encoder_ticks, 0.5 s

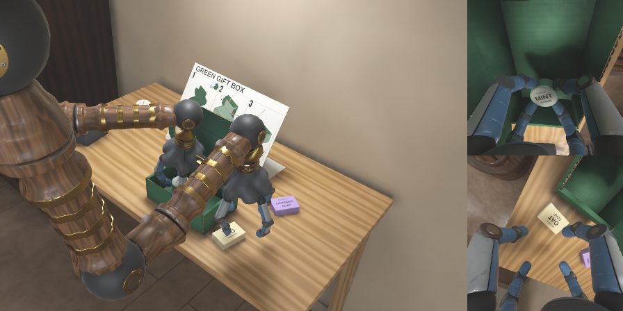R joints 34 8 -36 101 3 -104 15, 600 -261 117, 6 -3 -100, 98 -21 7, 99, tips 0 -59 179, 59 0 179, 0 60 179, -60 0 179. L joints 8 26 -54 76 10 -95 87, 638 13 58, 8 18 -98, -71 -68 -18, 52, tips 0 35 179, 37 0 179, 0 -37 179, -35 0 178. Torso joints 576. Base. Camera -106 -717 943, 65 47 -60, 62 -78 7
2431,2139,1640,3201,2081,864,2219,99,0,-59,179,59,0,179,0,60,179,-60,0,179,2143,2345,1432,2914,2163,964,3042,52,0,35,179,37,0,179,0,-37,179,-35,0,178,576,0,0,2048

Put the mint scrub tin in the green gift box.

2431,2139,1640,3201,2082,864,2218,100,0,-60,178,60,0,179,0,59,178,-59,0,178,2133,2343,1436,2875,2160,1006,3042,53,0,36,179,38,0,179,0,-38,179,-36,0,178,576,0,0,2048
